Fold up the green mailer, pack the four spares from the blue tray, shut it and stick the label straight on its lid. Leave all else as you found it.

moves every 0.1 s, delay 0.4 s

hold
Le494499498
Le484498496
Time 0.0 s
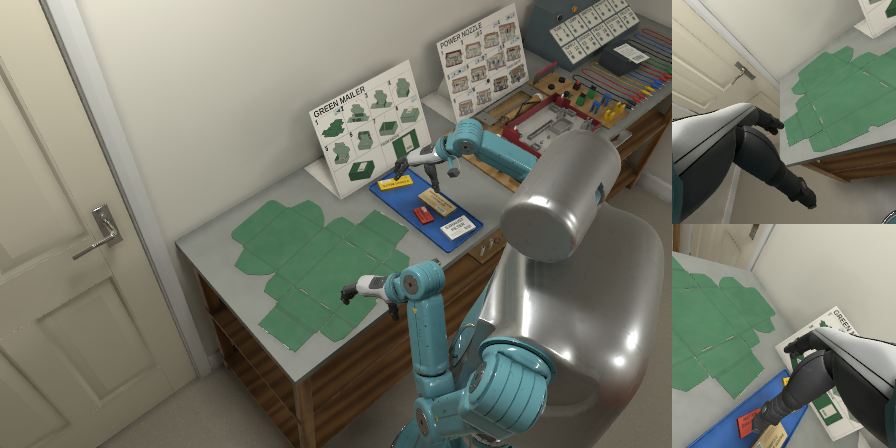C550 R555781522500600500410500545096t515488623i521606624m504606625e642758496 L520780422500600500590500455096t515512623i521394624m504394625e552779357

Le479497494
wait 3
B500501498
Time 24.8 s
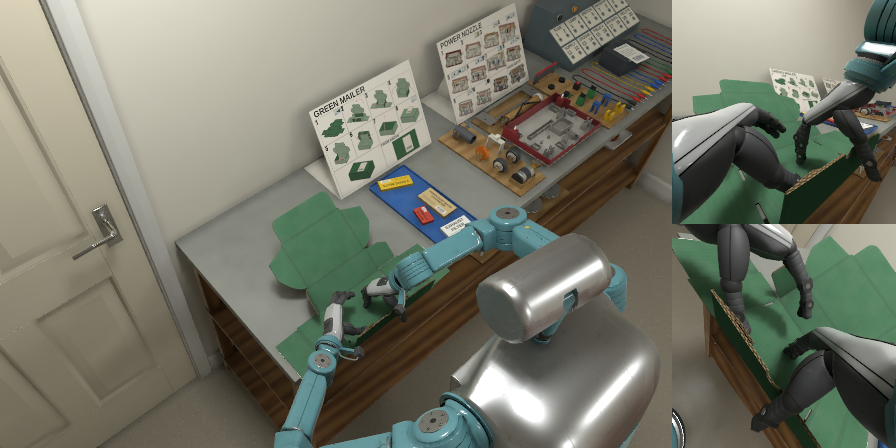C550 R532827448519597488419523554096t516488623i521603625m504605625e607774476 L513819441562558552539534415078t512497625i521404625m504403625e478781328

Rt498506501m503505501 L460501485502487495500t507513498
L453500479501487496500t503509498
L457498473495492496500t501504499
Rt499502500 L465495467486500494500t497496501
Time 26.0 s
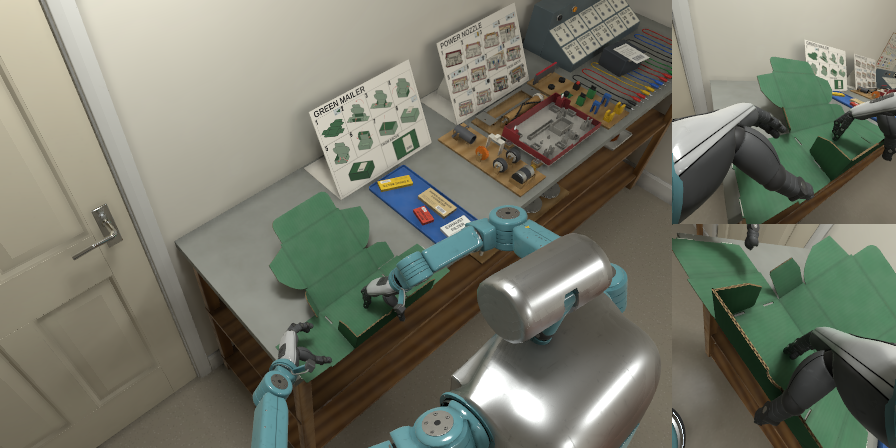C550 R531827448519597488419523554095t515494624i521603625m504605625e607774476 L486815414571563533547493412085t515504624i521404625m504403625e474760310

Rt500501500
hold
Rm502503502
hold
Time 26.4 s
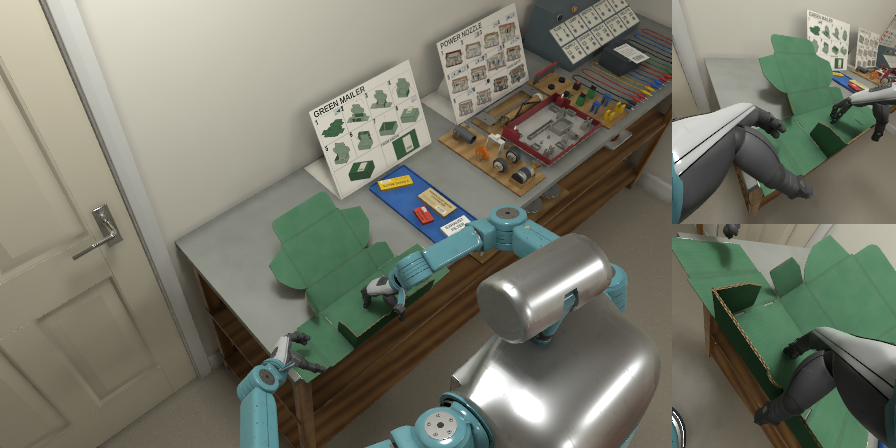C550 R531827448520597487419523554095t515494624i521603625m504605625e607774476 L485815410574564523542483411085t515503625i521404625m504403625e474759310

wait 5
Le502506497
L499500501e503511497
Le504514496
Le505516497
Le506517496
Rt499500500 Le506517497
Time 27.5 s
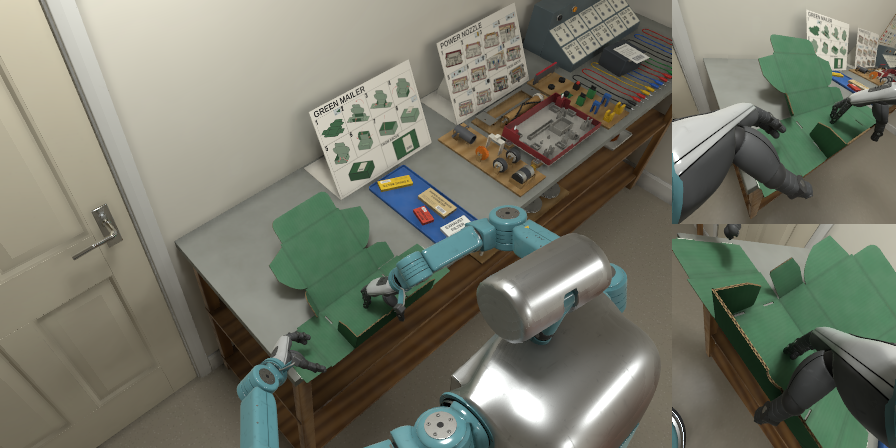C550 R531827448519597487419523554094t516495624i521603625m504604625e607774476 L485814410574564523542483411085t515503625i521404625m504403625e474761310

Le506519499
Le507520499
Le509522499
Le510523501
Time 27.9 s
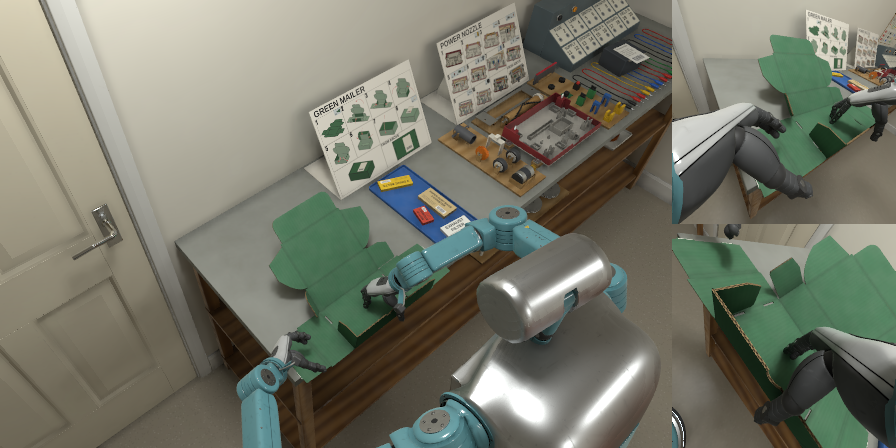C550 R531827448519597487419523554094t516495624i521603625m504604625e607774476 L485814410574564523542483411085t515503625i521404625m504403625e477768309

Le511525502
Le513527504
Rm503503502 Le514529506
Le516530509
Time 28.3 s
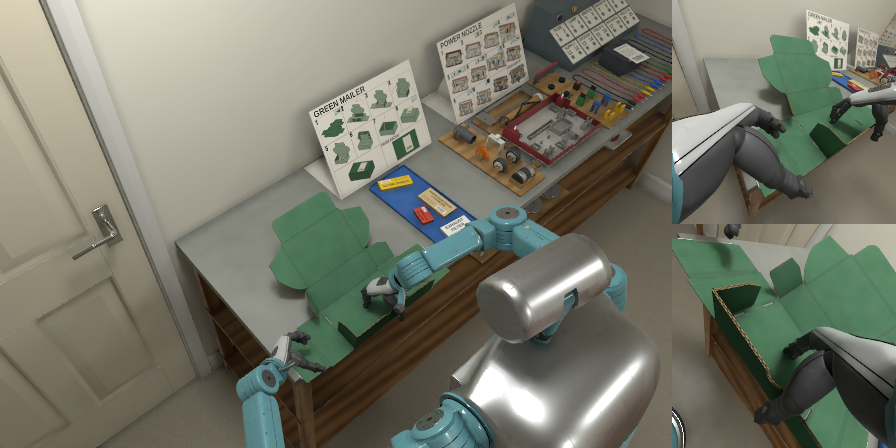C550 R531827448519597487419523554094t516495624i521603625m504604625e607774476 L485814410574564523542483411085t515503625i521404625m504403625e480777308

Le518531512
Le520531515
Le521530519
Rm502503501 Le522529522
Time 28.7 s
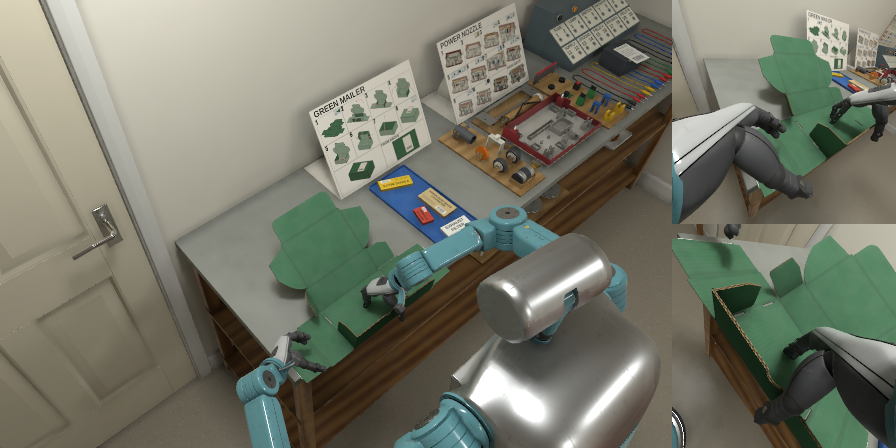C550 R531827448519597487419523554094t516495624i521603625m504604625e607774476 L485814410574563523542483411085t515503625i521404625m504403625e486789311

Le522526524
hold
Le506506507
L499501501
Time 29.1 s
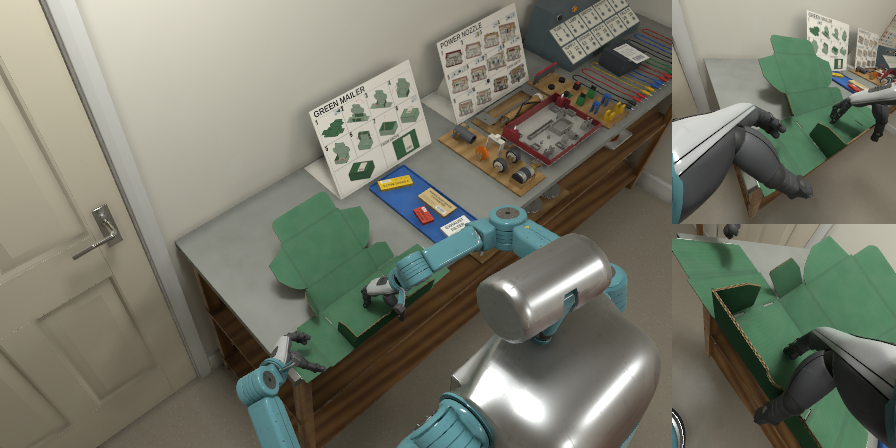C550 R531826448519597488419523554094t516495624i521603625m504604626e607774476 L485814410574563523543483411085t515503625i521404625m504403625e495802318

hold
hold
hold
hold
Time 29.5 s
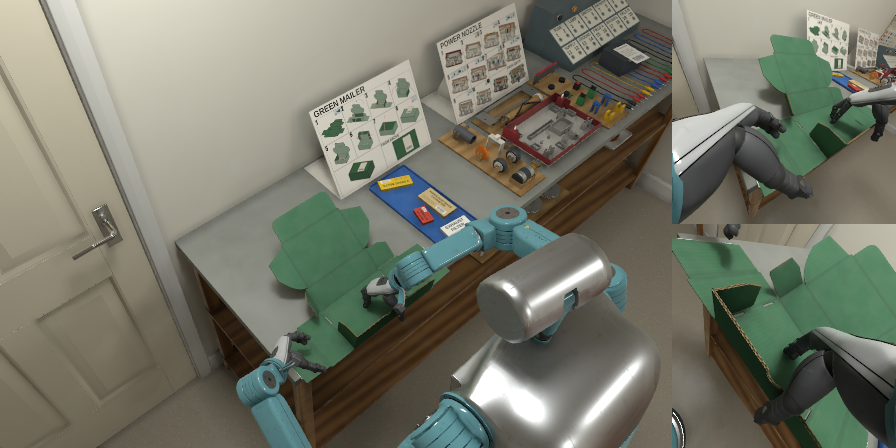C550 R531827448519597488419523554094t516495624i521603625m504604625e607774476 L485814410574563523542483411085t515503625i521404625m504403625e499806323

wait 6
L513505487499491496500
L529510472497481492500
L539515464497475489500
L540518466500474487500e572515452
L533523477506477487500
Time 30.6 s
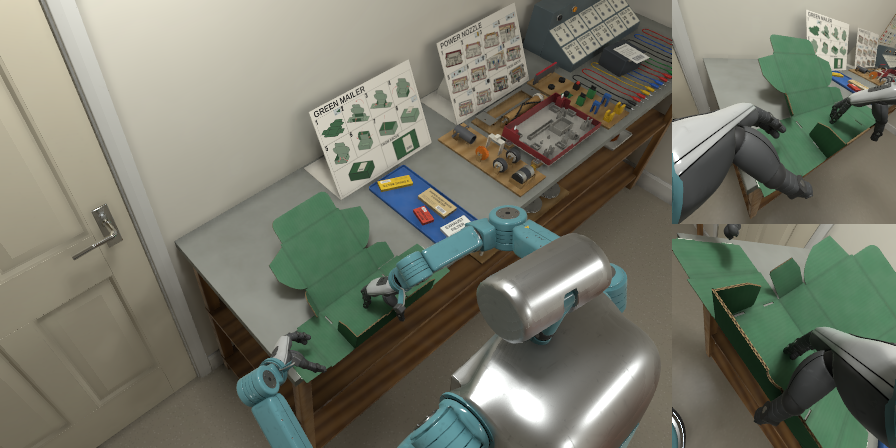C550 R531827448519597487419523554094t516495624i521603625m504604625e607774476 L485814410574563524543483412085t515503625i521404625m504403625e501807320

L525528490512480488500
L520534500518482489500
L519536505520481492500e566498497
L518532512519477500500e555492496
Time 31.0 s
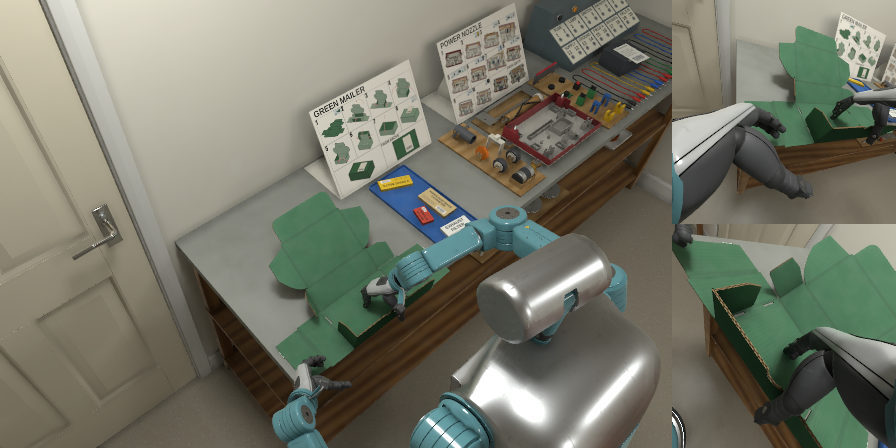C550 R531827448519597487419523554094t516495624i521603625m504604625e607774476 L501820397570552549568473432085t515503625i521404625m504403625e529813300

L514526517515475506500e543492500
L505517521508482506500e520499506
L494508524503490504500e495506509
Rm502502501 L487502524e480508508
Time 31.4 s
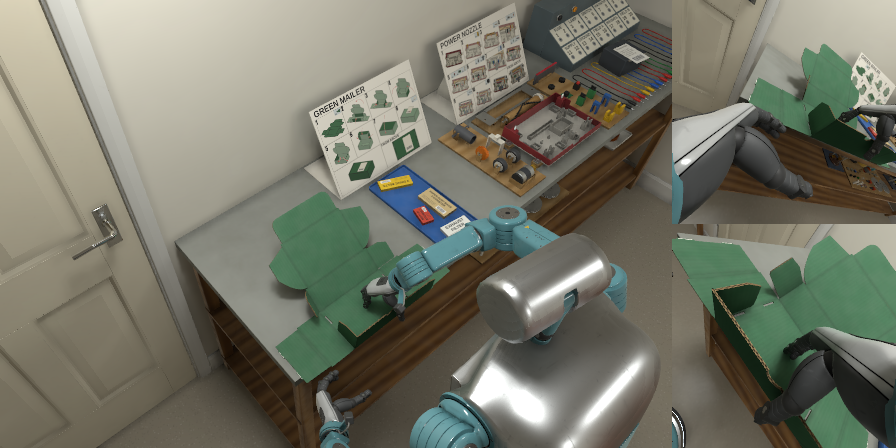C550 R531827448519597487419523554094t516495624i521603625m504604625e607774476 L509832398557527578582479447085t515503625i521404625m504403625e557813298

L487499520e477507506
L492492512e483503501
L495483504499501500500e490500496
R504513498493500495500 L492471500496506499500i500499500e485500495
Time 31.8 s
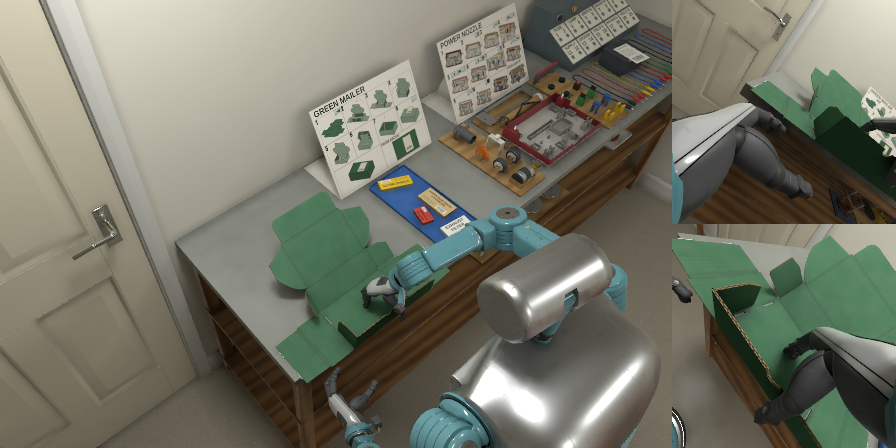C550 R531827448520597487419523554094t516495624i521603625m504604625e607774476 L510838407536521591593491465085t515503625i521404625m504403625e559814301

R503512499491501496500m503502502 L487463499492512499500e470501498
R503512500489502496500 L482463502489519500500e444500500
R504511501487502496500 L481466506488524501500
R504511501484503497500m502502502 L480469508489527505500i502500500
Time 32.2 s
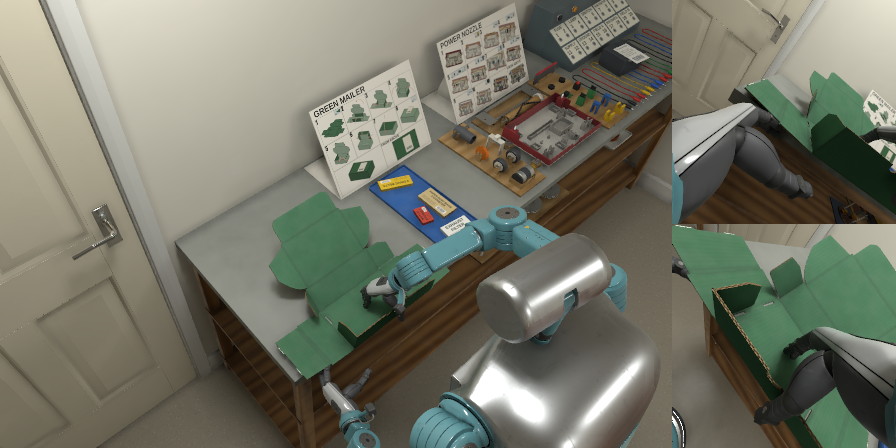C550 R531827448520597487419523554094t516495624i521603625m504605624e607774476 L507833411538521590593490463084t515503625i521404625m504403625e552815301

R504511501483504498500 L481470511491527510500
R504511500483503498500 L484469520495524517500
R504511500482503497500m501502502 L487470529499519521500
R504511500483503497500 L488481538499511516500
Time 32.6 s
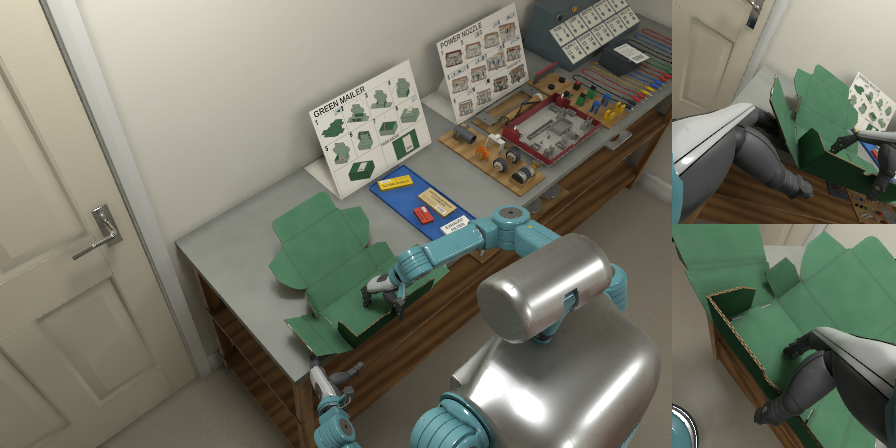C550 R531826448517596476421527554094t516495624i521603625m505604625e611775477 L501818411561534571579483441085t515503625i520403625m504403625e524813302

R505512499484503497500t499502500i500499500m500501502 L487494543497501507500t500503500i501496500m500497500
R504512497486502497500t499499499i500502499m500504502 L485506544494491497500
R504512496488501497500m499504502 L483514541492485490500i501496500
R504513495491500496500m499505502 L482519535491485487500
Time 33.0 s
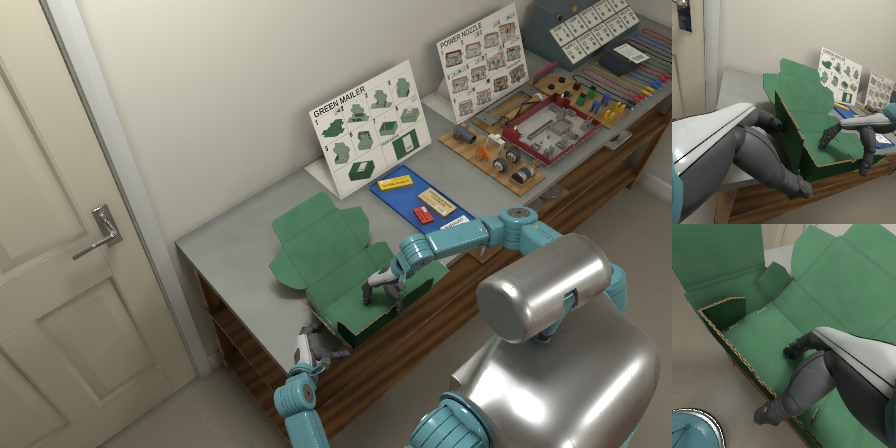C550 R531824450511590459423534553094t516494624i521603625m506604625e616777478 L495807419569555548559495420085t515503625i521404625m504403625e501806317

Rm498505502 L482522529492488485500t500502500i500497500m500498500
L483525525493492483500t501502500i499499500
Rt499501501m497506501 L485526521493495483500i499500500m500498500
L490521516493500486500
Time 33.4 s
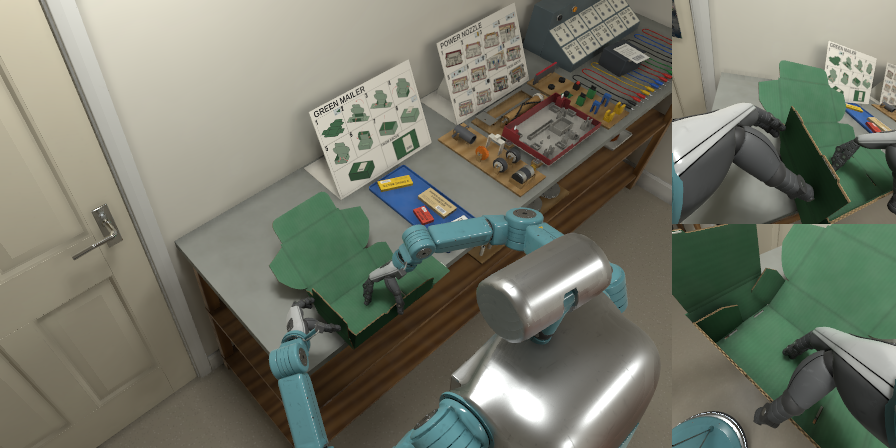C550 R531824450506585448424538553094t516493623i521601626m506604626e619778478 L489809437566555550568484428092t515507624i522399625m504401625e498806333

L496515513494507491500
Rm496507500 L503509514497519497500t502498501
L508505515500528501500
L509501513502527501500t501497501
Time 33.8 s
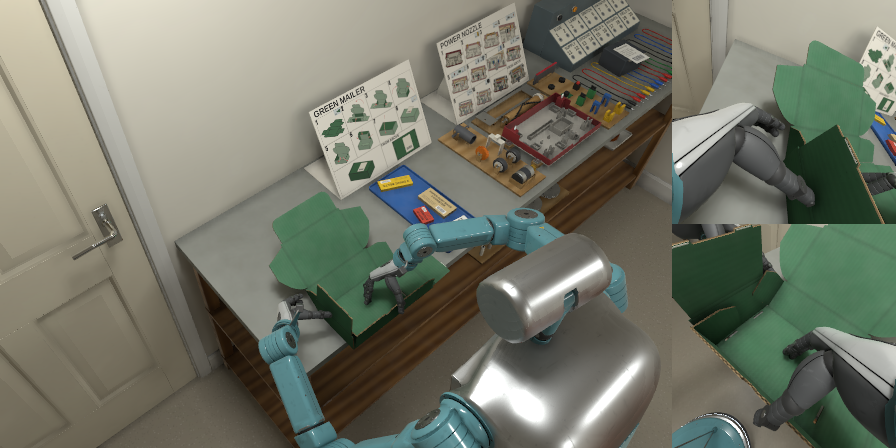C550 R531823450506585448424538553096t516492623i521601626m506604626e619778478 L483818446574544551567460437096t514510624i521398625m504399625e498804345

Rm496507500 L508499507503519498500t501497501
L509492499502508494500t500497501
Rt500502500 L512485491499500491500
Rm496508499 L512486483494493490500
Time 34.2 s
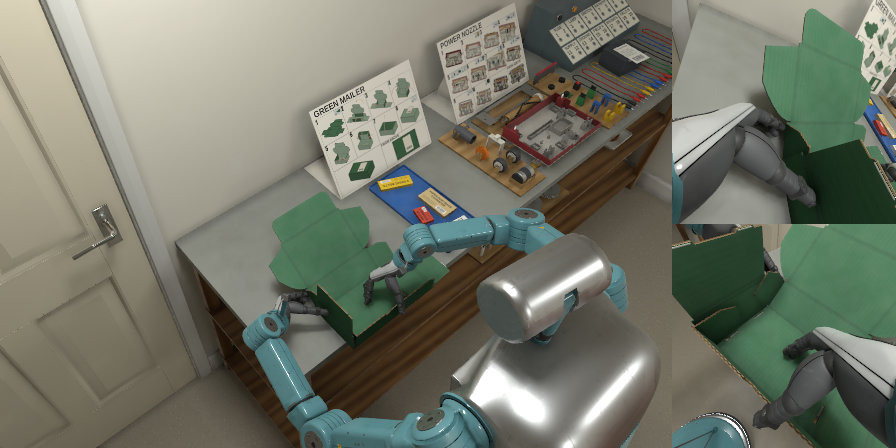C550 R531823450506585448424538552096t515491623i521601626m505604626e619778478 L485821451587542525544456422096t516510624i521398625m504398625e493794361

L511492479491490491500
Rt500502501i500504499 L507497485493492494500i500502501
hold
Lt501501500m498505501
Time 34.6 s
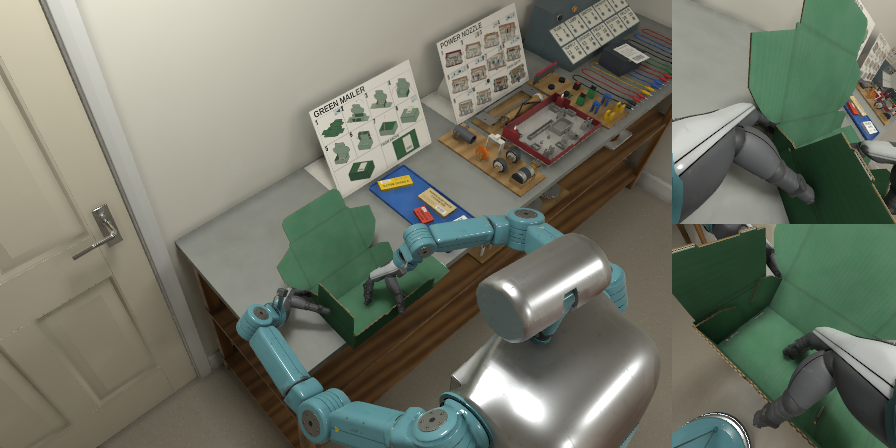C550 R531823450506585448423538552096t515492623i521601626m505605626e619778478 L490816448593533517532452418094t515507625i521397625m504398625e494796359

Lt501500500m498503501
Rt500503500 Lt500495501i500503501m499504501
hold
Rt500502500
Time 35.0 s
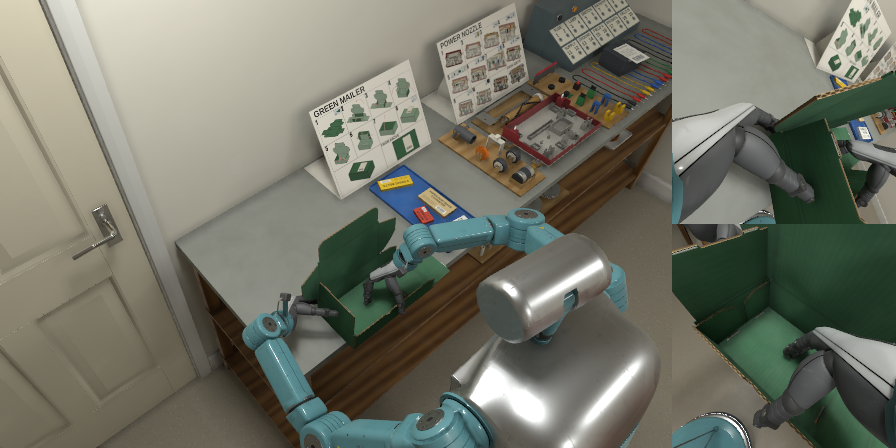C550 R531823450506585447423538552096t515491623i521604625m504605625e619778478 L492814444593528523536445425095t515506625i521398626m505394625e495799353

Rm496508501
hold
hold
hold
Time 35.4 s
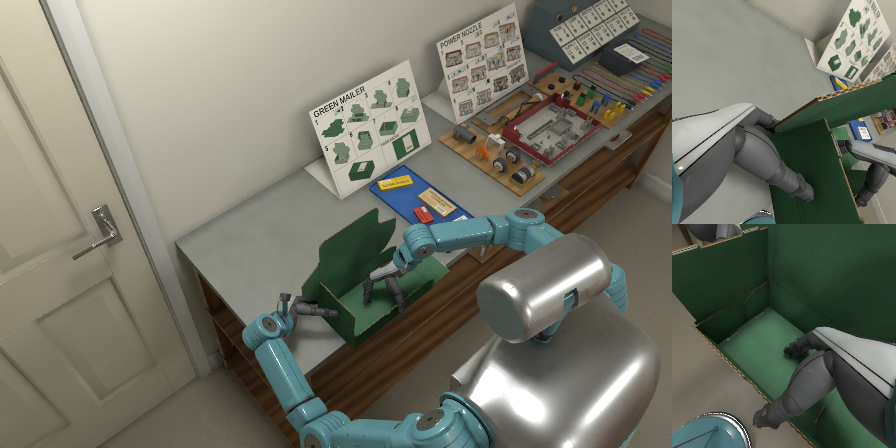C550 R531823450506585447423538552096t516492623i521605625m504605625e619778478 L492814444593528523535445425091t515504625i521400626m505394625e495799353

Rm496509500 L499502500499500500500
hold
hold
R504515496495499494500
hold
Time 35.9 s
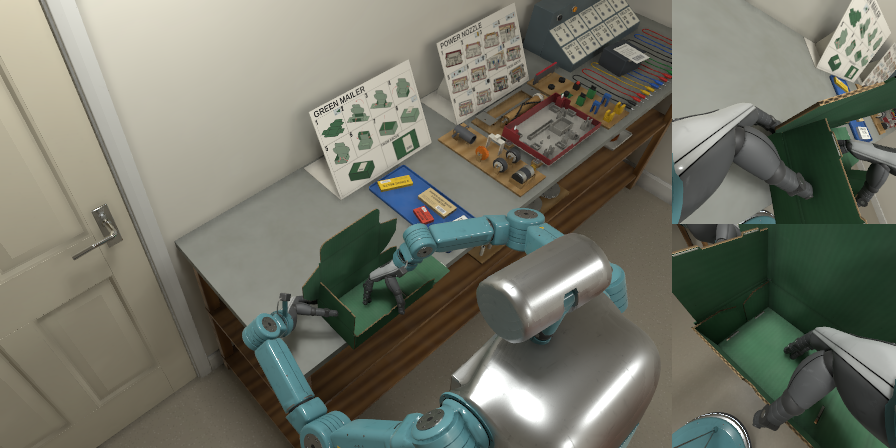C550 R531823450506585448423538552096t516491623i521605625m504605625e619778478 L492814444593528523535445425091t515503625i521401626m505394625e495799353

Rm496510500
hold
Rm496510499
hold
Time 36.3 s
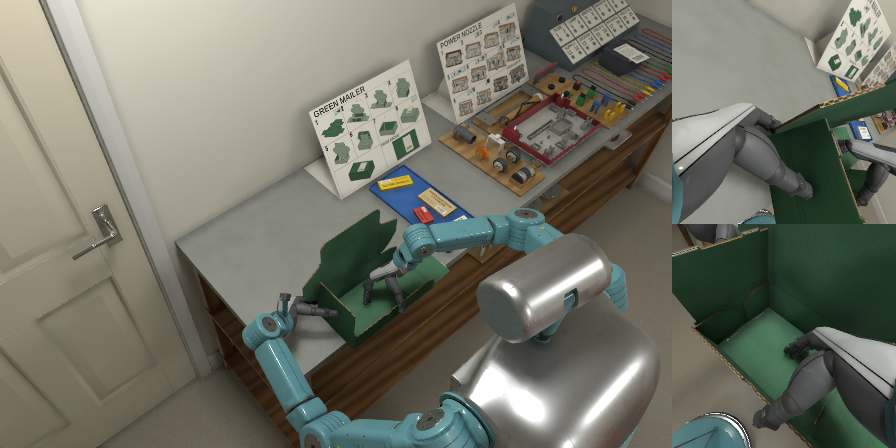C550 R531823450506585447423538552096t516491623i521605625m504605626e619778478 L492814444593528523535444425091t515503625i521401626m505394625e495799353

hold
Rm496510499
Rm496510499
hold
hold
Rm496510500
hold
hold
Rm496511500
hold
hold
Rt499502500
hold
hold
Rm495511499
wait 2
Rm496512499
R503515496 L501503501499495502500
Rm496512498 L505505502499486505500
R503516496t499503501i500499500m496510498 L509506501501482509500
L511507500505484513500i500501500
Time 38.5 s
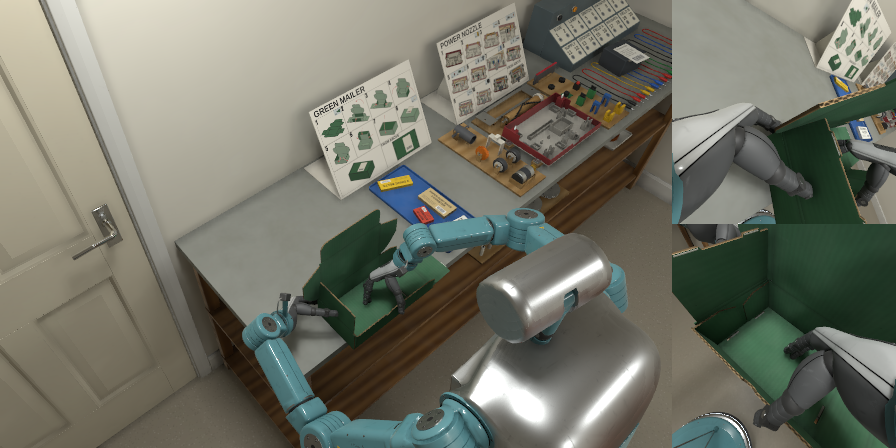C550 R531823450506585447423538552096t516492623i521605625m504605626e619778478 L492814444593528523535444425091t515503625i521401626m505394625e495799353

Ri500499500 L511509500506490517500t499497500
R503515497m496509500 L509511500506496519500t498497500i500502500m499503500
L507511500505500519500t497496500i500503500m499504500
L505511500504501516500
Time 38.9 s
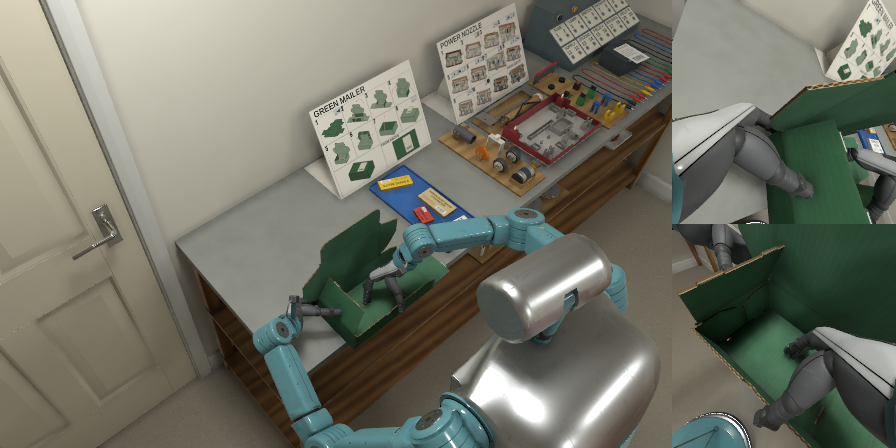C550 R531823450506585447423538552096t515492622i521603625m504605625e618778478 L494815444584536540553450432089t517503626i521402627m505396626e499806344

L502509501502501511500t496500500i499502500
R503515497 L499508502501500507500t495505499i500498500m499500500
R502516497t499506502i500503499m497507501 L496507500499494506500t494510498i500494499m499497500
Rm497506501 L494506496496485507500t494511498i500493499m500496500
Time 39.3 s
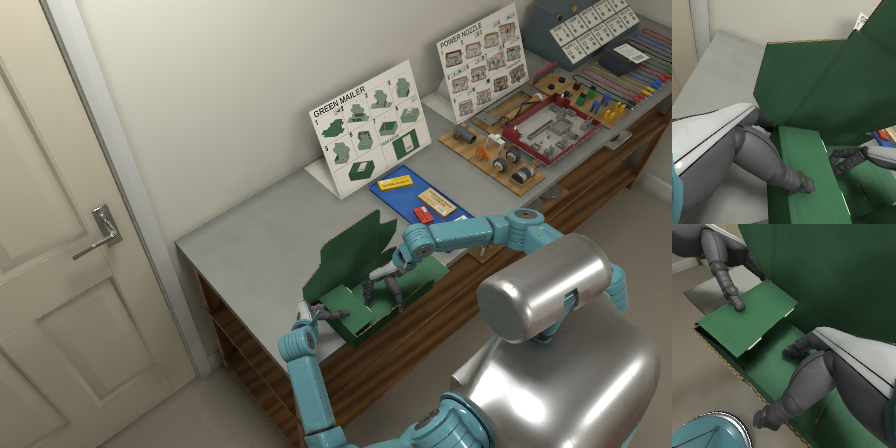C550 R531823450507584447423539552095t515491623i521599626m504604624e618778478 L497818444571552548567471432084t519499626i521402626m505398625e502809338

L493504493494481508500t492510497i500495498
Rt499507501m497506501 L494502493494481510500t491508497m500498500
L496501494494485510500t489501499i500501501m500503500
Rt499507501 L499500495495489509500t488499500m500503500
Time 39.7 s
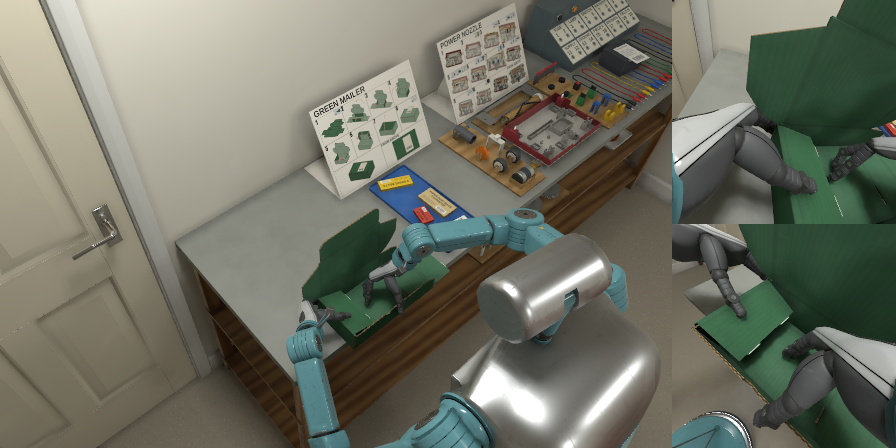C550 R531823450507584447424539551096t515491623i521599626m504604625e618778478 L496819444562558552574478436093t522505625i521397625m504397625e504810337

Rm497505502 L502501495495493508500t493494501i500503500m500505500
L503501495495495508500t495494502i500502501m500501500
L503500495495495509500t496484503i500510502m500505500
Rm497505501 L504499496494496511500t496470502i499519502m500510500
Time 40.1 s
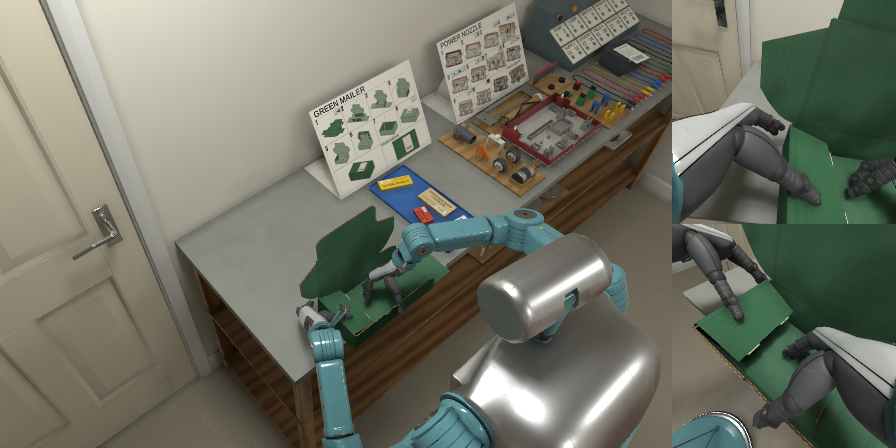C550 R531823450507584447424539551093t516494623i521599626m504603625e618778478 L494818442541569560589484458096t521512623i521398625m504396625e509813337

Rm497505501 L505497497493496517500t496470501i499519501m500511500
L505494499491495525500t497462498i499521500m500512500
Rm497504500 L504493500490496529500t496468494i500516498m500510499
L504494502489498530500t492519497i501485498m500495500
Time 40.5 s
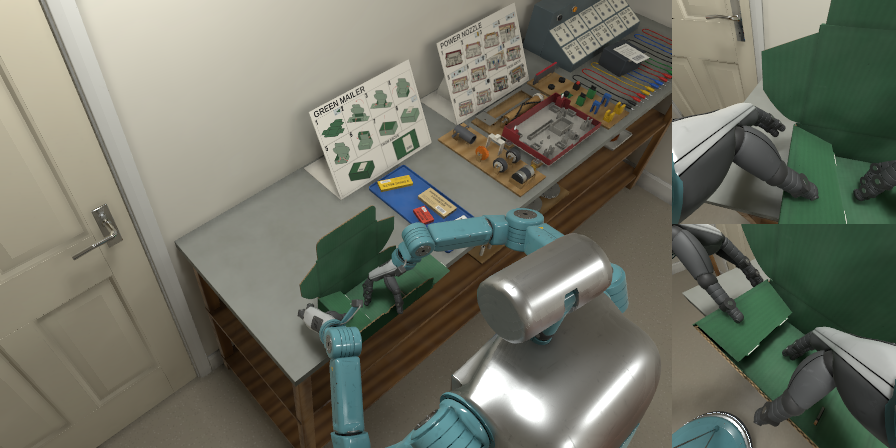C550 R531823450507584447424539552092t516494624i521599626m504603626e618778478 L495817439528576559594492467086t521503626i521404627m504401625e511814339

L504499504487503529500t490534497
L506503508485511527500t488543497i501479499
Rm498503501 L507507509485515525500t488512497i500508499m500512500
L506508509487513523500t489503497i500508500m500509500
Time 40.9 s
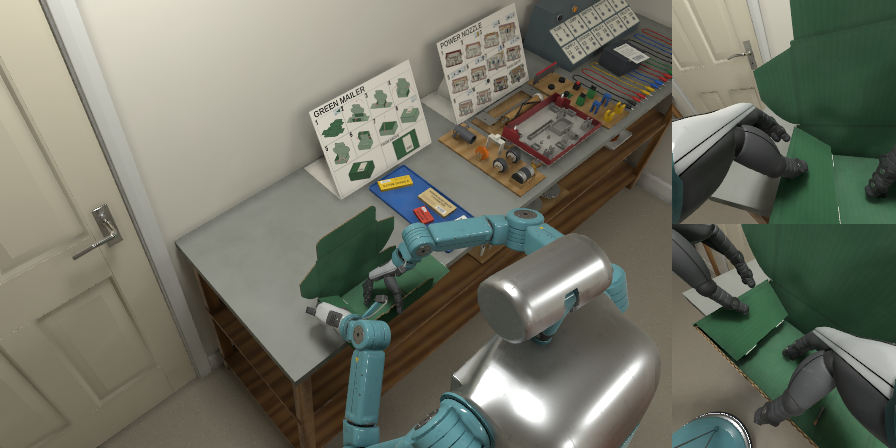C550 R531823450507584447423539551092t516494624i521599626m504603625e618778478 L498813438497587550594520471033t523470625i520429627m504415625e513814345

L504511508491506523500t491512497i500492500m500493500e495496505
Rt498503501 L502515508497497523500t494513498
L501518508501492521500t496506498i500493499m500493499
Rm497502502 L500517507502491519500t496503498i500496499m500495499
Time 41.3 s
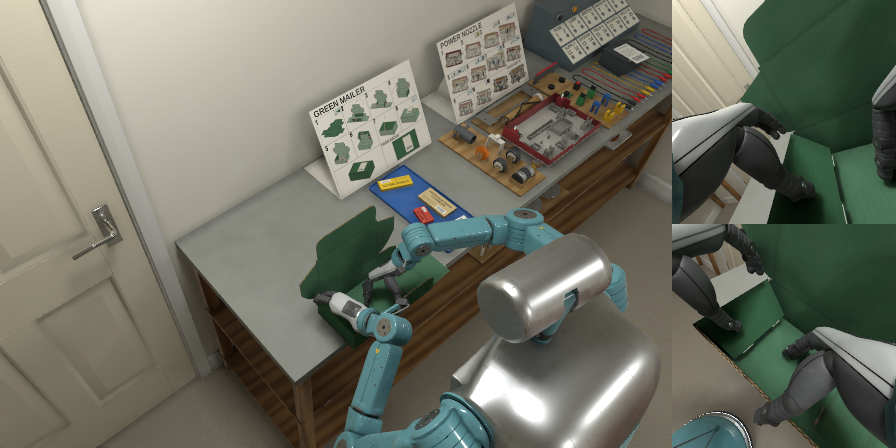C550 R530823450507584447424539551092t516494624i521599626m504603625e618778478 L500814441470588536576545453077t515505623i521413626m504412626e509812349

R504515496 L497512503501498513500t497501499i500495499m500495499
L494506496500508506500t497499501m500494500
R505516497 L492503492498515501500t497496502
L491502491496517499500t494494501
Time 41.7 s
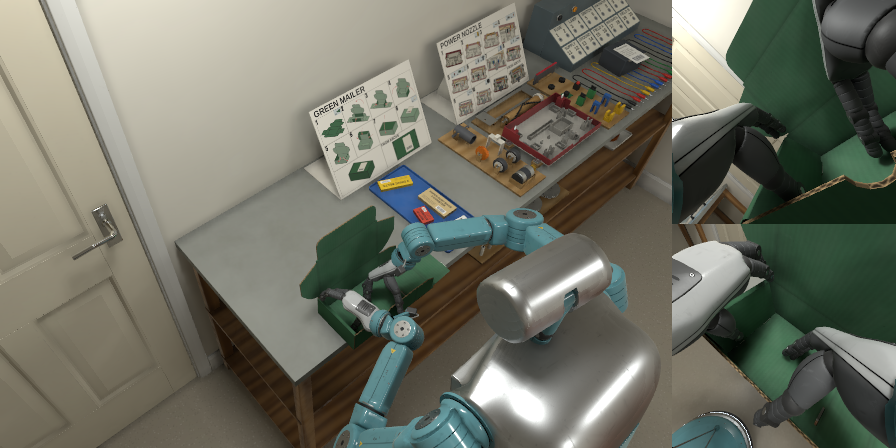C550 R530824450507584447424539551094t515492623i521599626m504603625e618778478 L501818444444577531562564455096t513515621i521404626m504404625e514813353

R506516498 L491500491495515499500t490493501e471487475
L491498492494513499500t485494501
R506515498 L491498493494510499500
Rt496505500 L491497495494508499500t482497500
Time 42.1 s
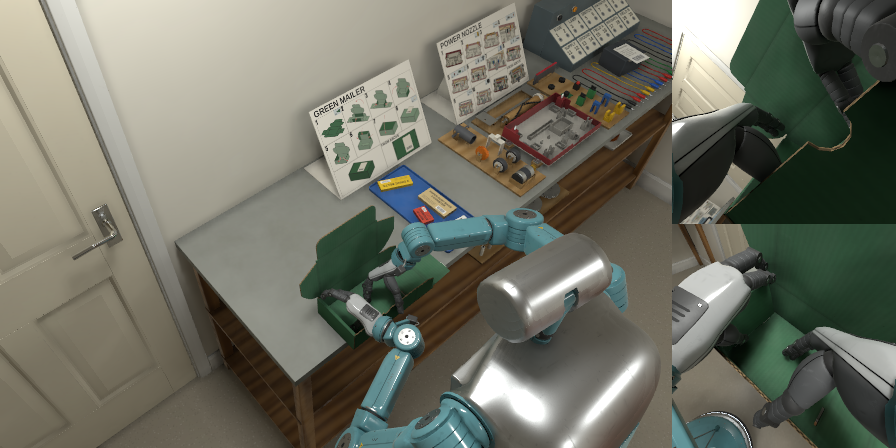C550 R530824451507584446423539551094t516491623i521599626m505602625e618778478 L501819443444573539553568450096t522514623i521398625m504398625e507811345

Rm495502501 L492497497494505500500t480499499
L493498498496503501500t478499498
Rt496504501 Lt477500497
Rm494501501 Lt476500497
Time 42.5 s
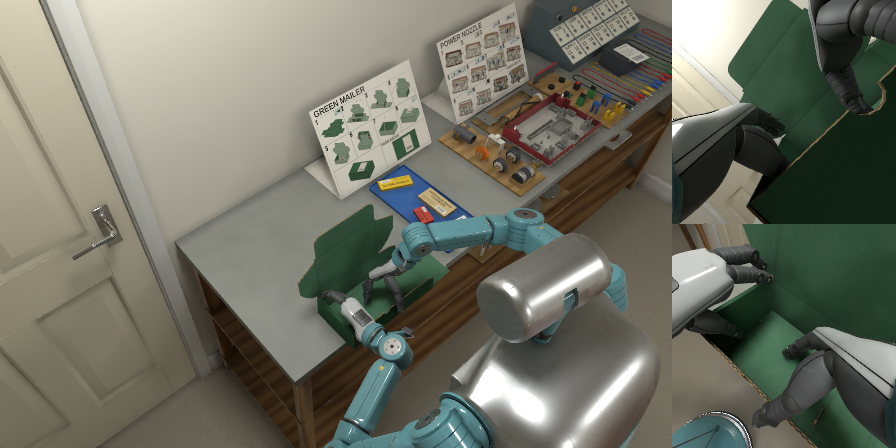C550 R531823451507584446423539551094t517492623i521599626m505603625e618778478 L500818440454578543548562438094t526507625i521398625m504398625e500807339

R506515498 Lt476500497
Rt495504500
Lt478499497
Rm493500501 L493501497494500500500t477499496
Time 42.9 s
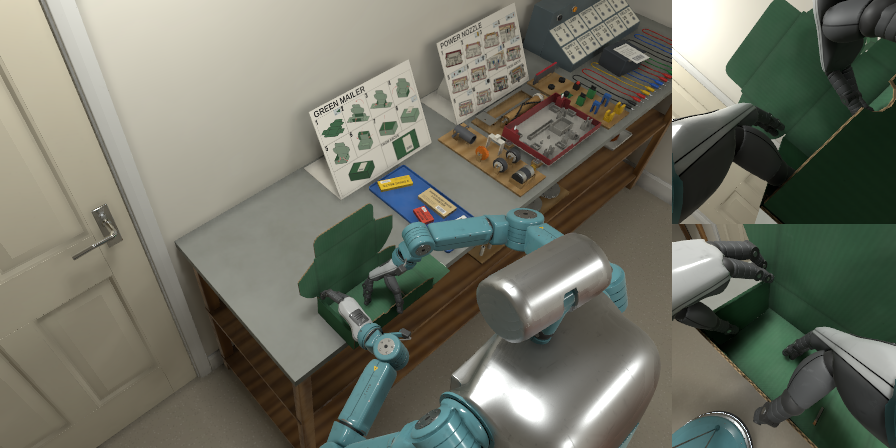C550 R531824451507584446423539551093t516493623i521600626m506603625e618778478 L500817440456579543547560435094t520507624i521397625m504398625e499806339

L493502497489498496500
L493502497487497494500
Rt494503500 L494503497487498495500t477502495
Rm492499501 L495505497489499497500
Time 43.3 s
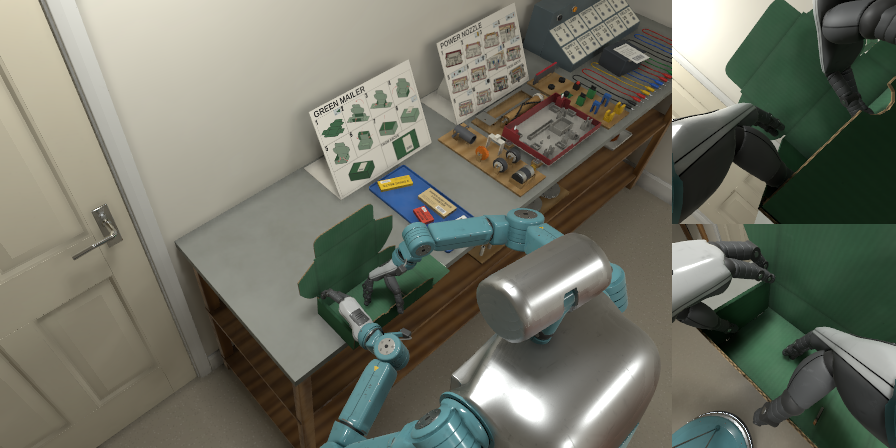C550 R531824450507584446423539551092t516494624i521600626m505603625e618778478 L500817440457580542547560435094t518506625i521398625m504398625e499807339

L495508497490500497500
Rm492498502 L494511497490500497500t478506495
L493514497489500496500t479507495m501504502
Rm492497502 L493515498489500496500t480508495m501506503
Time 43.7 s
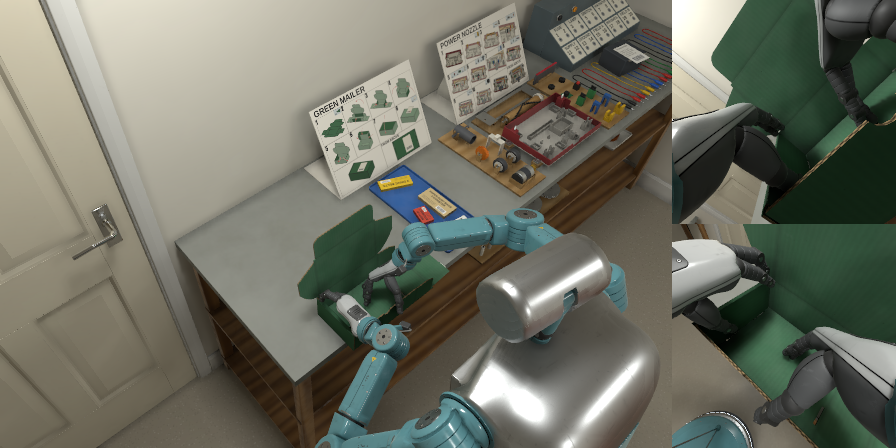C550 R531824450507584446423539550092t516495624i521600626m505603625e618778478 L500819440463588530555547431090t516502625i521398625m504397625e500806345

L492515497t481509494m501509503
Rm491496501 Lt482509494m501511504
Lt483510494m501513504
Rt495502500m491495501 Lt482509494m502514504
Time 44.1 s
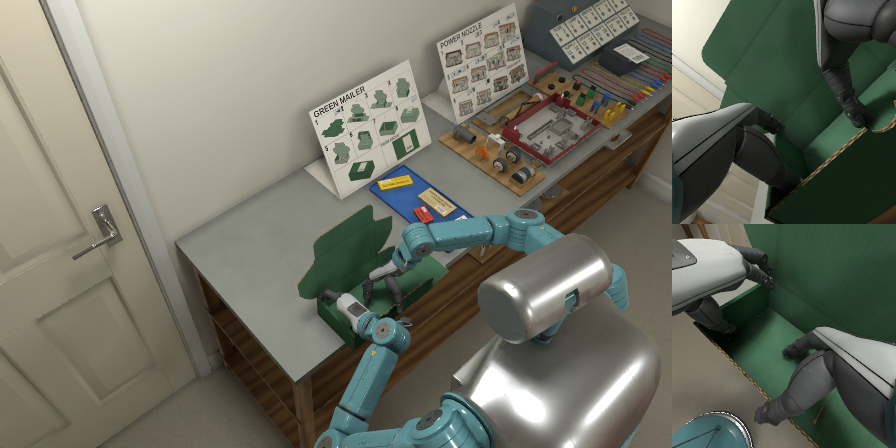C550 R531823450507584446423539550092t516495624i521600626m505604625e618778478 L501819439466591525558541430092t514501625i521398625m503391623e500806347

Lt482508494m502515504
Lt483507495m501516504
Rm492496502 Lt485507495m501517504
Rm493496502 L494514497492500497500t488508495i500498500m501516504
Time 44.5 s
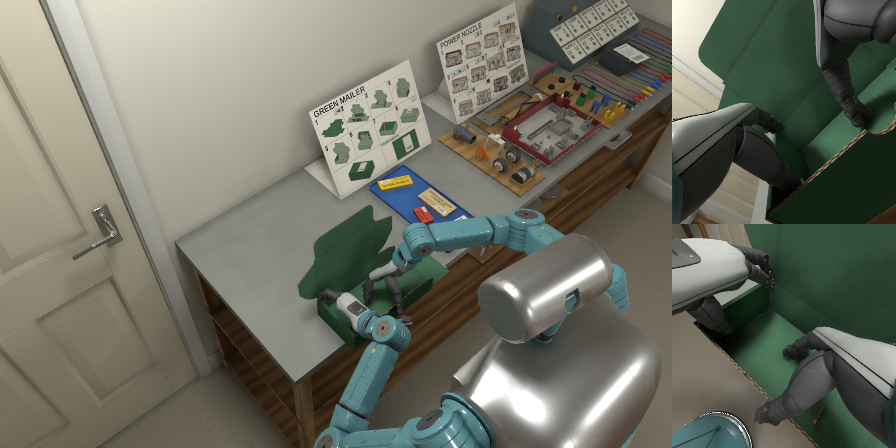C550 R531823450507584446422539550091t515496624i521600626m504603625e618779478 L501819439466591524558541430093t514503625i521398625m504391623e500806347

L498506499497497501500t489508495m501517504
L502495502501495503500t491508496i500499500m501518504
L500480502502499494500e496495507
Rm494499501 L495467502501506483500t500503499m500510501e484487502
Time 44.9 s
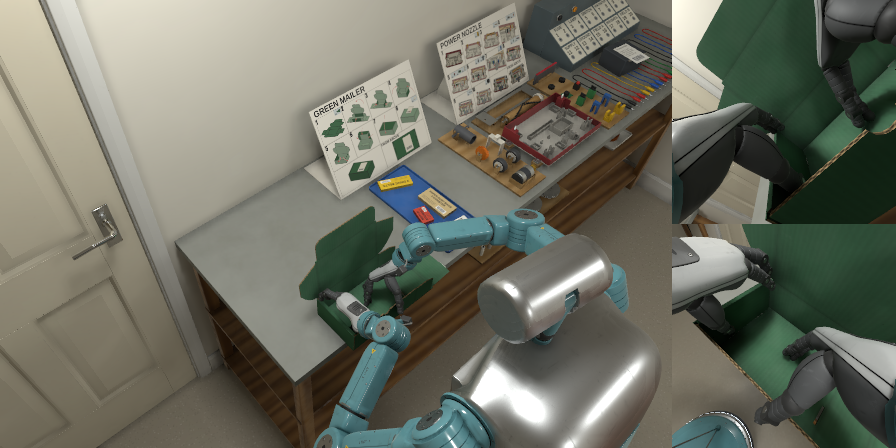C550 R531823450507584446423539550091t515495624i521600626m503602625e618779478 L501819439465591524558541430094t515504625i521397625m504392624e500806347

L490466500501510475500t501500500m499495499e480485496
L488473497503510470500t504498502i500502501m499491498e482488488
Rm494500501 L482482489506506469500t503498502m499491497
Rt496503501 L476488481508502470500t504496503
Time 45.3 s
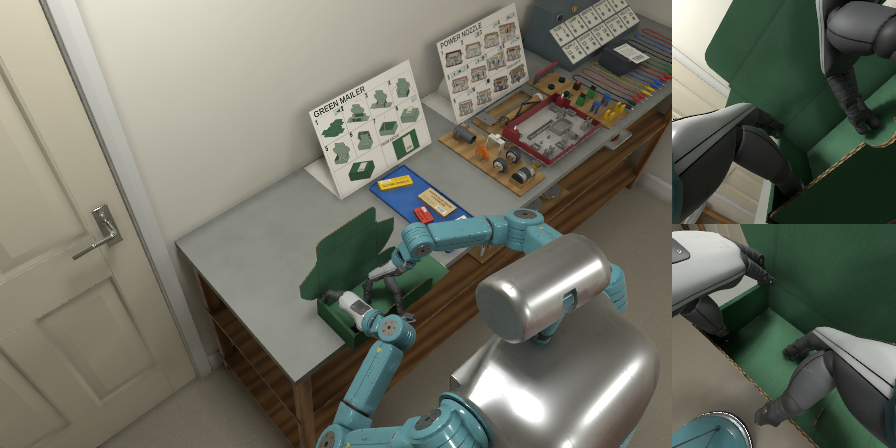C550 R531824450507584446423539550091t515494624i521600626m503600626e618778478 L502813440468591527562542434095t509512621i521396625m505408628e499805349

Rt497503501 L471494475510499471500t501496502i500502500
L469496473511497471500t501495501i500502500m500501500
Rm494501502 L472498476513495472500t501495501
L475500485515496474500t501487502i500506502m500504500
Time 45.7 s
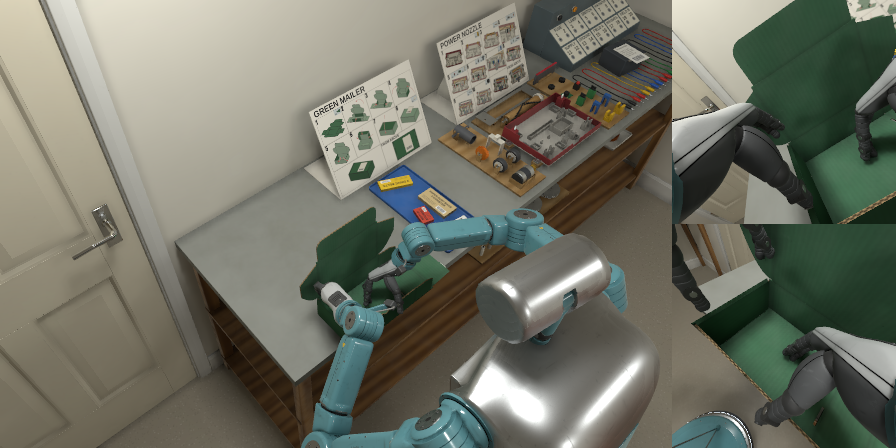C550 R531824450507584446423539550091t515494624i521600626m503600625e618779478 L497803437510593535567519428096t513511623i521398625m504401626e493802339

Rm495501501 L470503506518498477500t501475502i499515503m500509500
Rm495502501 L465504525521499480500t500501500i500501500m500501500
L482505530517502485500t500492500i500506500m500503500
L505505524511505490500t500514498i501491498m500497500
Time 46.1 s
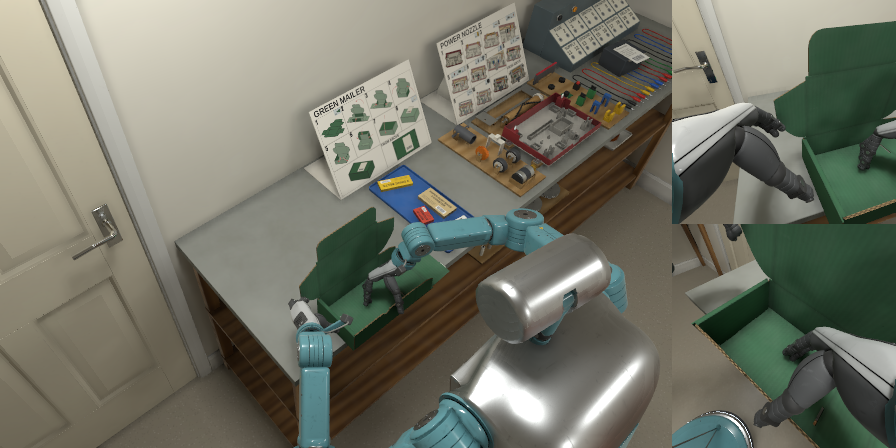C550 R531823450507584446423539550093t515492624i521600626m503601625e618778478 L487800427543574551575502434089t515505625i521400626m504401625e495803321

L520504508506508495500t500505499i500496499m500500499
Rt497504501m495503501 L522503493503508498500t500510498i500495498m500498500
L526502479501506499500
L530502474500504500500
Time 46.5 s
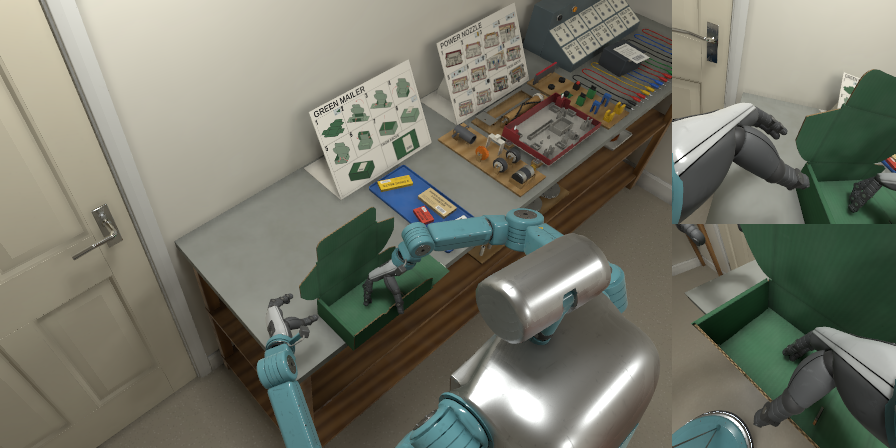C550 R531824450507584446423539550093t515493624i521600626m504601626e618778478 L478800435560545565574499432072t515494626i521408627m504405625e499806328

Rt498505501 L533502483m500499500
Rm495504500 L534502497
L536501510499497499500i501503501e521513505
L537500521499493500500
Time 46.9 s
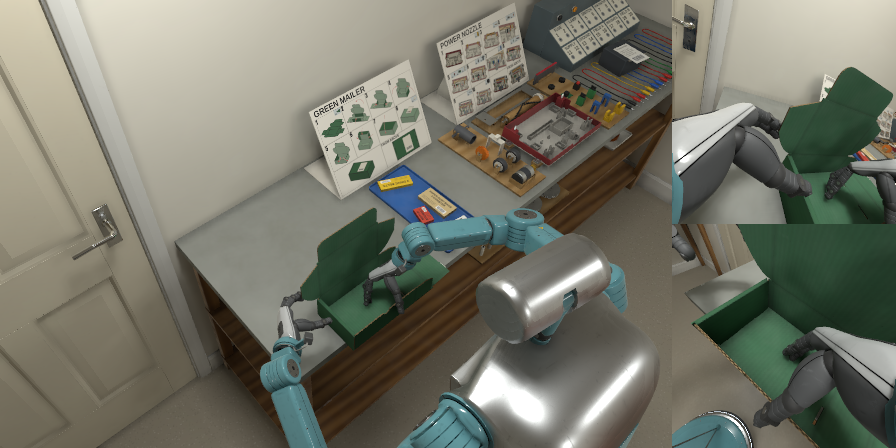C550 R531824450507584446423539550094t515492624i521600626m504601626e618778478 L488801430568540561567500426085t515503625i521402625m504403625e503808320

Rm494505501 L531498536499487501500i501503501
L523497547498482502500i501504501
Rm494505501 L512497547498481501500i501504501
L503498541498483501500e522507543
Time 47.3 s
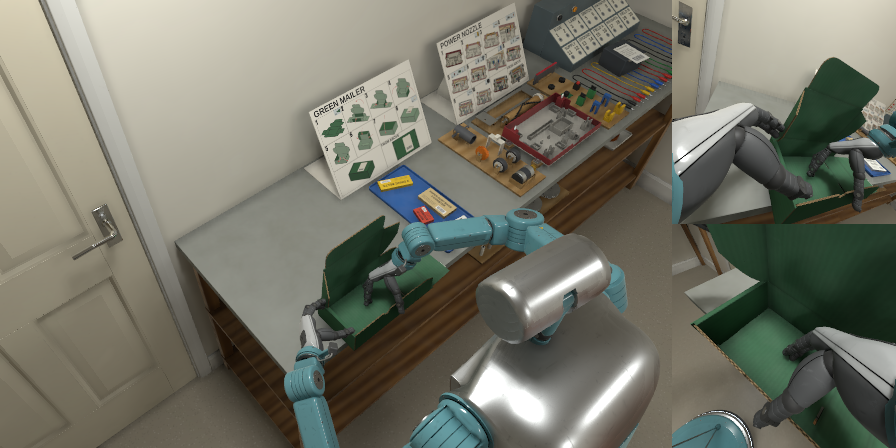C550 R531824450508584446423540550094t515492624i521600626m504601625e618778478 L502801429566541563569500428087t515503624i520401625m504402625e511813320

Rm494506501 L497501532499486501500i501500500e506500529
L496502524500490500500e500498518
L498502511499495500500i500498499e496498507
L502500498498500500500i499498499e490497496
